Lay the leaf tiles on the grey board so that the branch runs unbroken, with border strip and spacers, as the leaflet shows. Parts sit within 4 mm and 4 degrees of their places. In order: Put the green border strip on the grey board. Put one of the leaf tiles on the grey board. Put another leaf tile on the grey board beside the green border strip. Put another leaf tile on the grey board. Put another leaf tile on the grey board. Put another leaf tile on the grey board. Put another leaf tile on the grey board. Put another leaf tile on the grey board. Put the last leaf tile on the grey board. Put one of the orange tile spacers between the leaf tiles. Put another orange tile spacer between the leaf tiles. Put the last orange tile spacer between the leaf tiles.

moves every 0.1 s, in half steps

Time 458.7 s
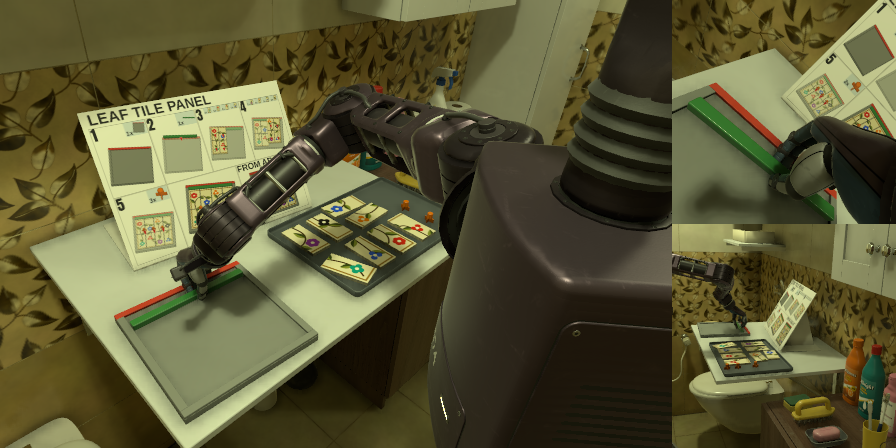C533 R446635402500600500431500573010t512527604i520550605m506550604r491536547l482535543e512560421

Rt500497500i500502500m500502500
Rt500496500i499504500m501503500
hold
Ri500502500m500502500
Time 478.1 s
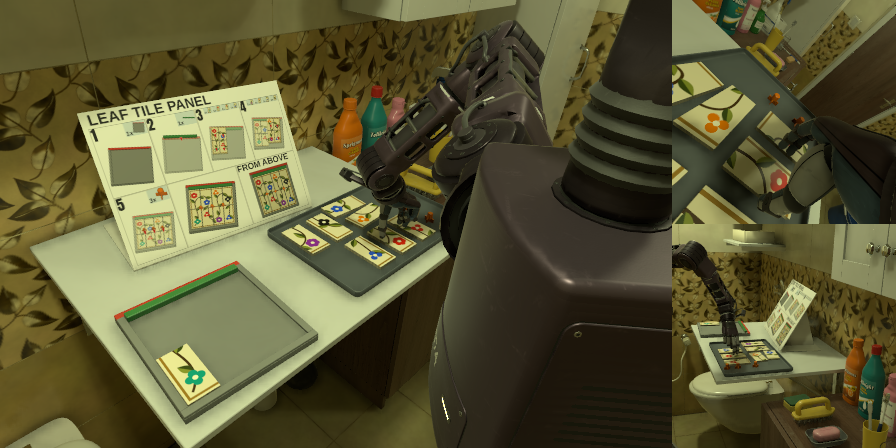C533 R538632453499600500570500571055t512505605i520573606m505573605r492534556l482533550e564536424

R501508498
hold
hold
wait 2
R497500497
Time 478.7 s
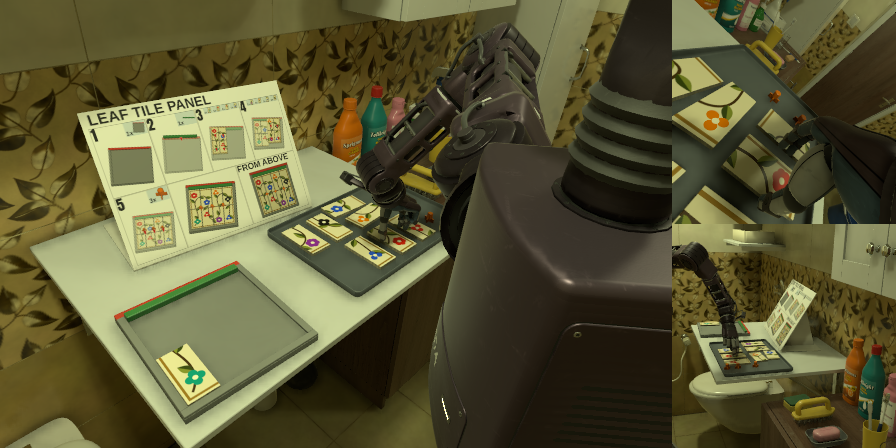C533 R538633453500600500570500571055t512505605i520573606m505573605r492534556l482533550e563537424

hold
hold
hold
R496504499500502500500
R496512499
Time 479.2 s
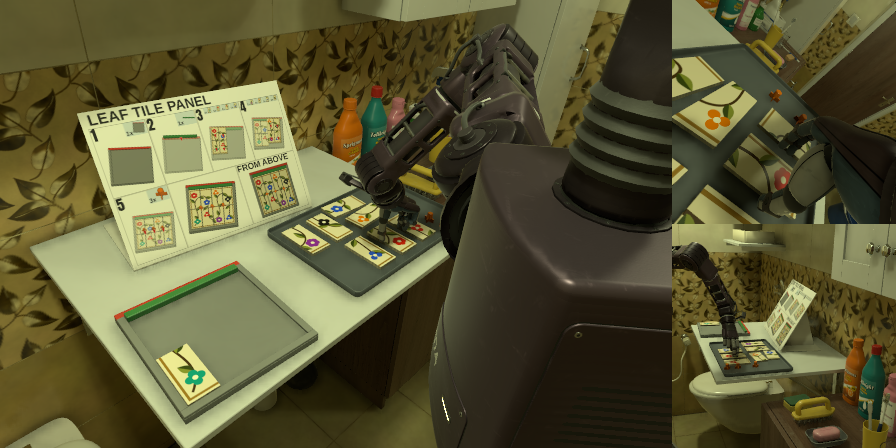C533 R538634453500600500571500571055t512505605i520573606m505573605r492534556l482533550e563537424

R498516499
R501514498
R499510497
R499508497
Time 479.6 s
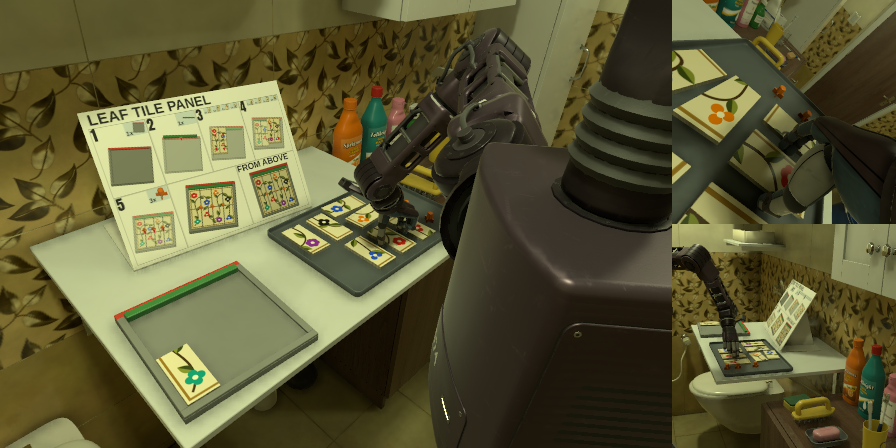C533 R538637453500600500571500571055t512505605i520573606m505573605r492534556l482533550e561539425

hold
R499502497
Rt500505500i500497500m500495500
hold
hold
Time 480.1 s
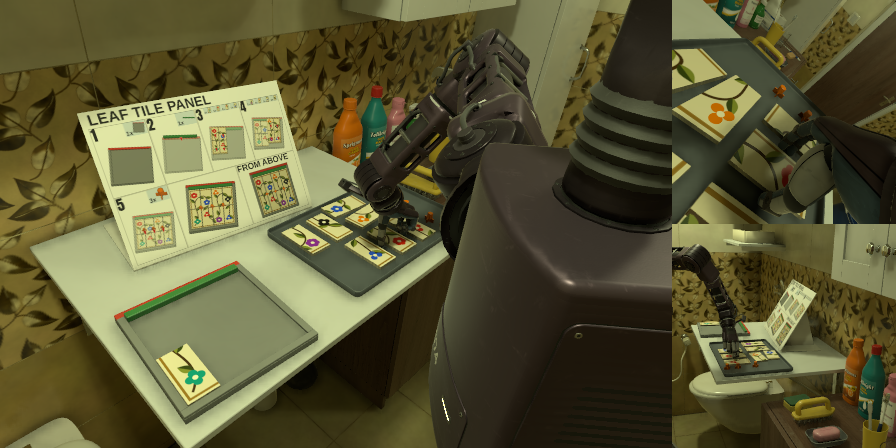C533 R538637453500600501571500571051t512507605i520571606m506572605r492534556l482533550e560539425

Rt500505500i500496500m500495500
Rm500495500
Rt500505500i500496500
Rt500501500i500500499m500499500
Rt500506500i500498500m500497500r500500499
Rt501512499i499495500m499494499r500500497l500500498
Rt501516498i499493500m499492499l501500498
hold
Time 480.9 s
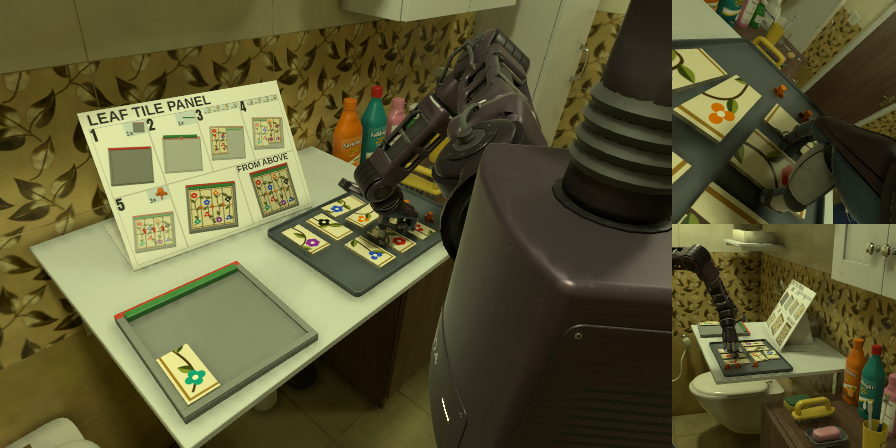C533 R538637453500600500571500571046t512511604i520569606m505569605r492534553l482533548e560539425

Rt501516498i500491499m500492499r500500498l501501498
Rm500491499r500500498
Rr500500498l500500498
R499500497
Ri499492499r500500498l500500498
R499498497
R499496497
R499492497m500492498r500501498l500501499
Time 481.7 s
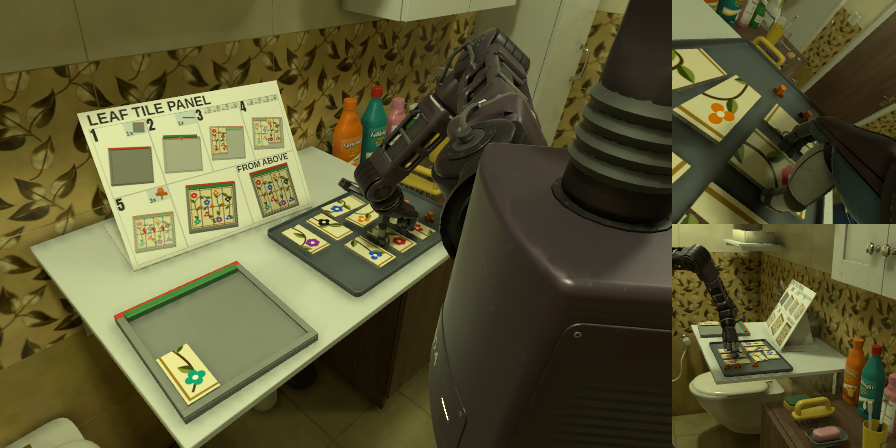C533 R538637453500600500571500571045t513510605i520568605m505568605r492534549l482534544e560539425

R499484497
R499478497
R499484497
hold
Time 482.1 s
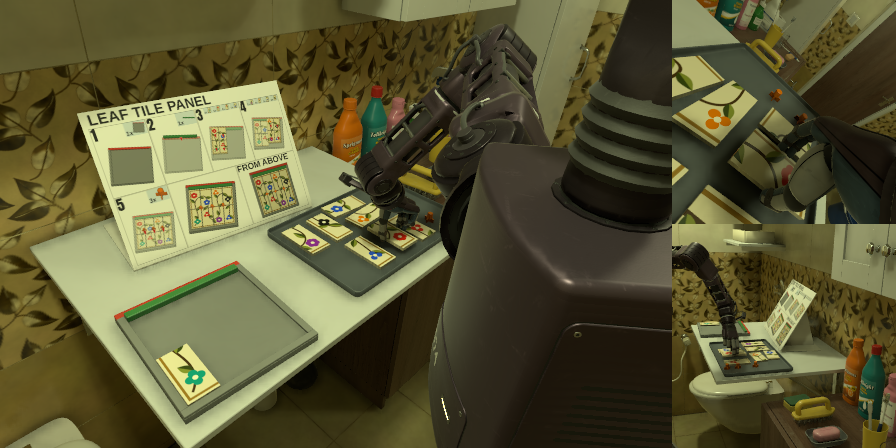C533 R538633453500600500571500571045t513510605i520568605m505568605r492535548l482535543e562537424

R498498499
hold
R497496497
R496486494500498500500
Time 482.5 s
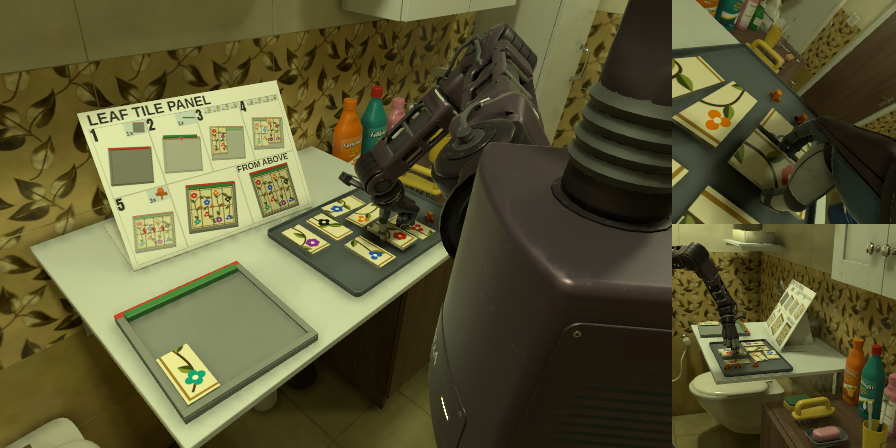C533 R538633453500600500571500571045t513510605i520568605m505568605r492535548l482535543e562537424

R492476493500494500500
R480466485500482500500
R466462474500470500500
R453468464500458500500
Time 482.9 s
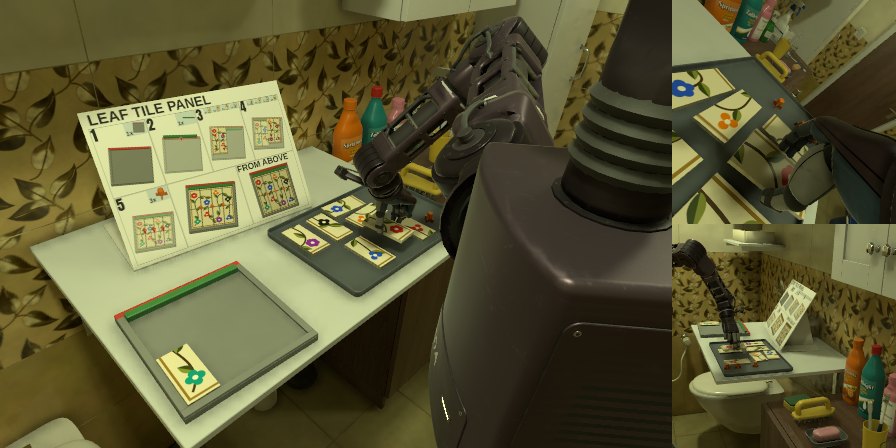C533 R534627450500600500561500579045t513510605i520568605m505568605r492535548l482535543e565534423

R443478456500450500500t500516498r500501499l500501499
R436490452500444500500
R434496451500442500500
R434500451500442500500
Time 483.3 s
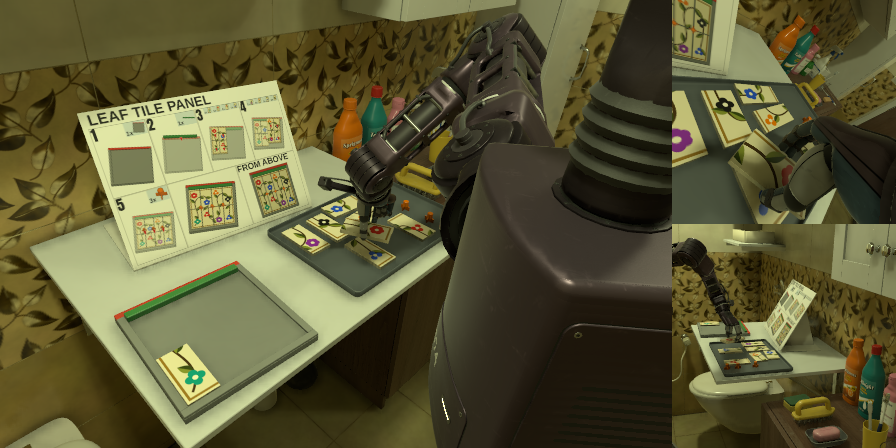C533 R521624441500600500526500597045t512510605i520568605m505568605r492536547l482536543e564534423

R434500451500442500500
R434500451500442500500
R434498451500442500500
R434498450498442499500
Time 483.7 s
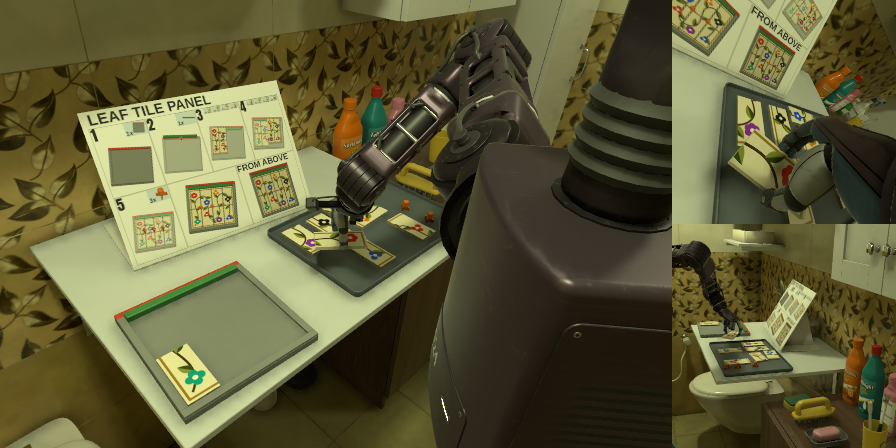C533 R507624431500600500484500599045t512510605i520568605m505568605r492536547l482536543e559536425

R434500450498440499500
R434500451499442502500
R434500451499442502500
R434498451499442502500
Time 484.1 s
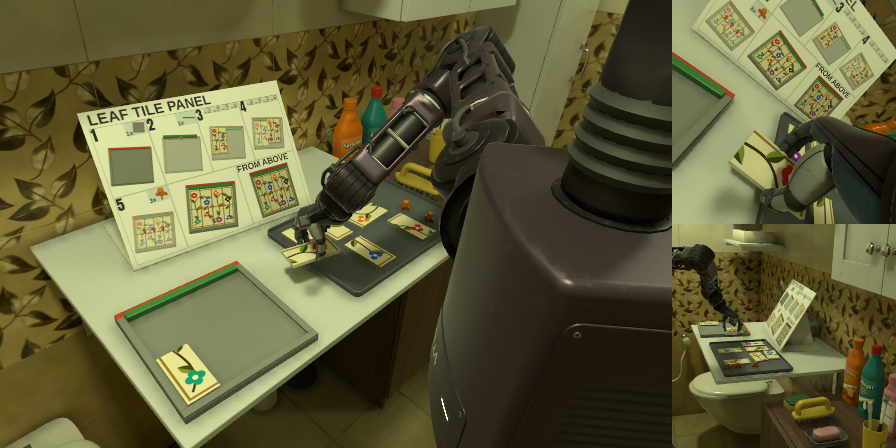C533 R494624421500600500444500583045t512510605i520568605m505568605r492536547l482536543e555539426

R436498452500442500500
R434498451500442500500
R434500450500442500500
R434500450499442502500
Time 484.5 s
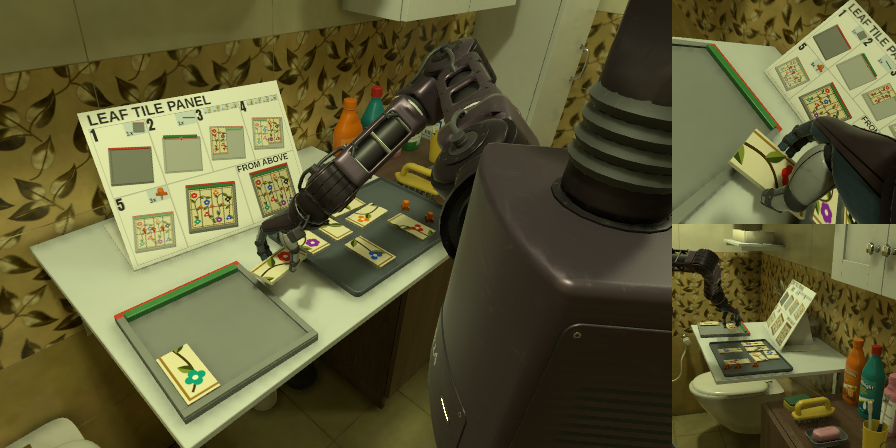C533 R480624411501600500415500552045t512510605i520568605m505568605r492536547l482536543e549544427

R434498451499440502500
R434498451500440500500
R436498452500442500500
R434498451498442499500
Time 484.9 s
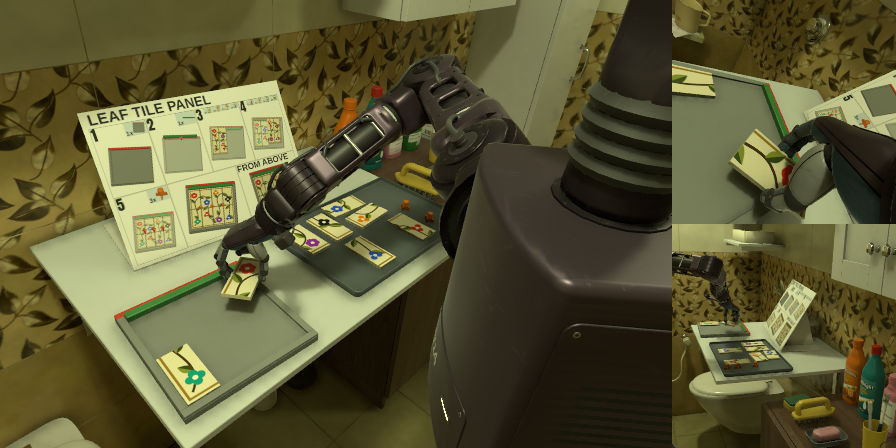C533 R466624401501600500401501511045t512510605i520568605m505568605r492536547l482536543e542550428

R436498452500442500500t502516498r499501500
R434500451499442502500e445530495
R436500452499442502500e438526491
R437502453500442500500e433532485
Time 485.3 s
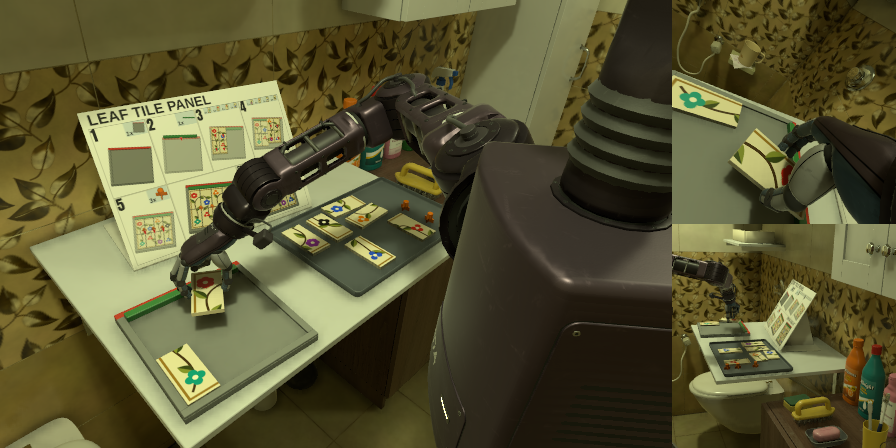C533 R452624391500600500405500470045t513510605i520568605m505568605r491536547l482536543e530557427

R441510454500444500500e431534480
R446516458499450502500
R455522464501458503500
R472524476502472501500
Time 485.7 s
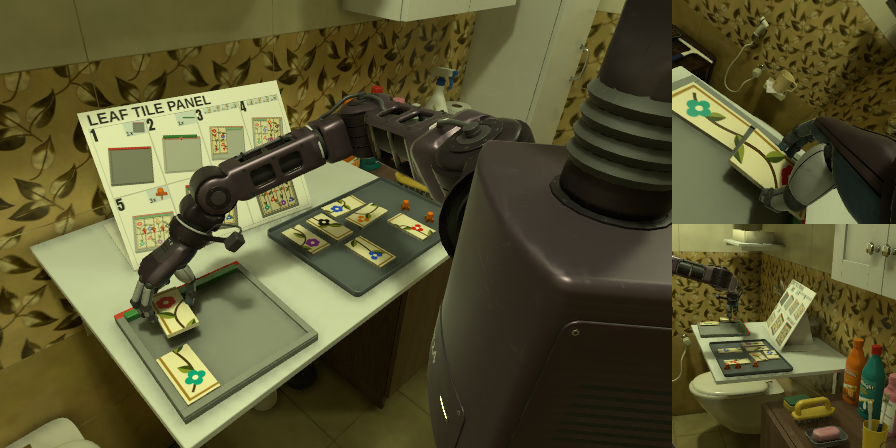C533 R442627384500600499420500440045t513510605i520568605m505568605r491536547l482536543e516564422

R487522487500486500500
R497512495
R501504496
hold
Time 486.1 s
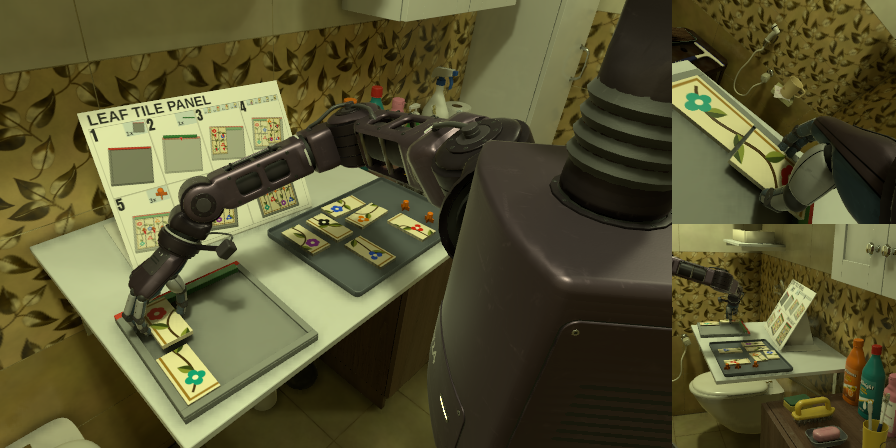C533 R438631381500600500426500433045t513510605i520568605m505568605r491536547l482536543e513567420

R503498499502500501500
R503498499
hold
hold
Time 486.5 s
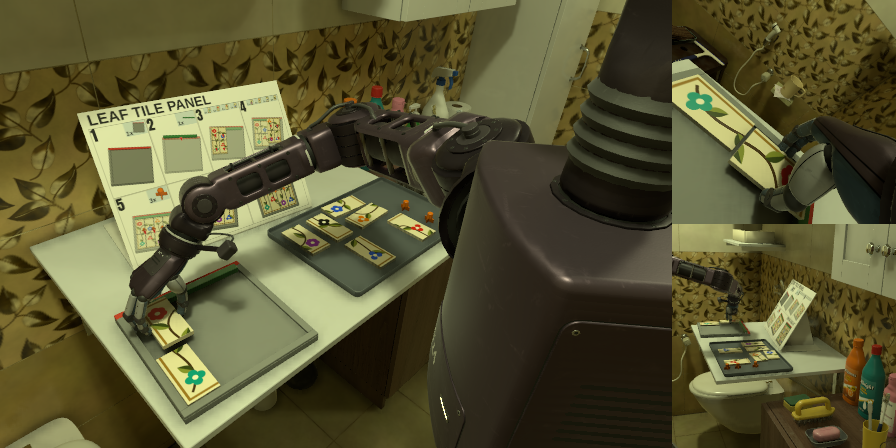C533 R439631381500600500426500433045t513510605i520568605m505568605r491536547l482536543e513566420

R501506498
R501512498
R501514498
R501512498
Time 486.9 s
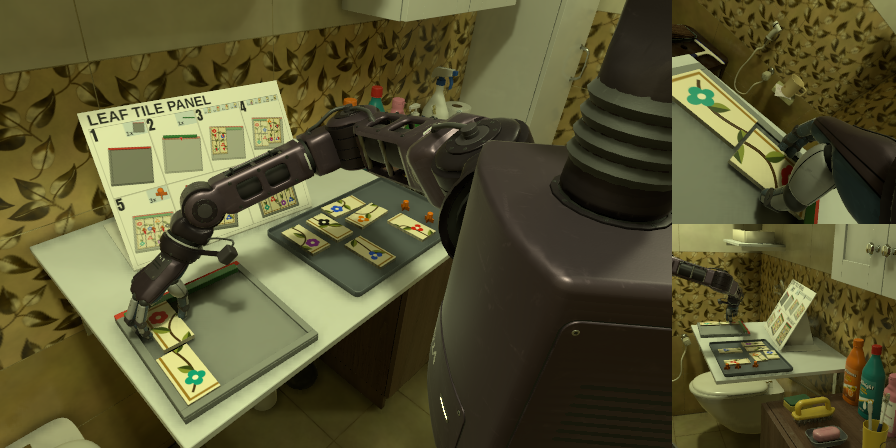C533 R439633382500600500426500433045t513510605i520568605m505568605r491536547l482536543e513567420

R500508500
R499504502t500512499i500494500m500494499
Rt500504500i500498500m500498500
R500502500500500500500t500499500i500501500m500501500
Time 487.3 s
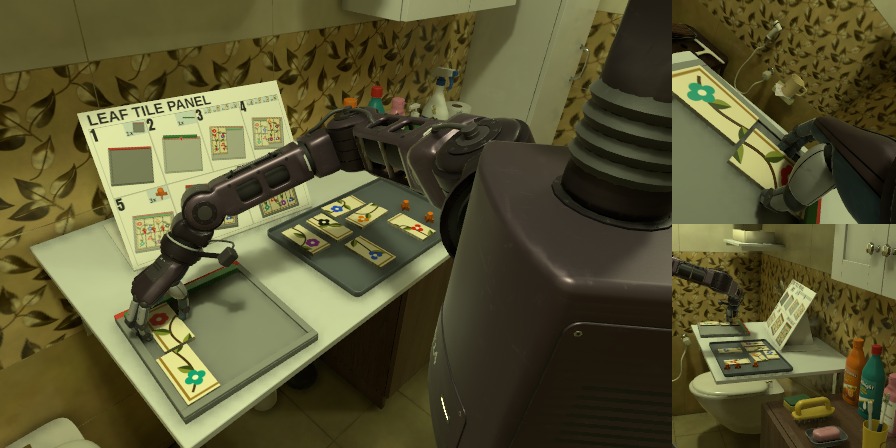C533 R439635382500600500426500433046t513509605i520568605m506568605r491536547l482536543e513568419

R500502500t500497500i500503500m500503500
R502500501497500501500t500497500i500504500m500505500
R504494499487500513500
R508490496481500521500t500498500m500502500
